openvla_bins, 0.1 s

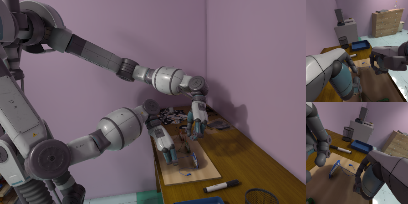R 87 258 889, 34 91 24, 11 22 -97, 0, tips 24 47 133, 29 65 136, 9 56 78. L 165 160 942, -28 94 18, -25 -25 94, 5, tips 24 -40 133, 27 -77 135, 9 -54 93. Base. Camera 535, -8 -96 -28

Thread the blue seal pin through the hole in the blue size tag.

125 129 128 127 127 131 0 128 128 128 128 128 128 128 128 128 128 128 128 128 128 128 9 128 128 128 128 128 128 128 128 128 128 128 128
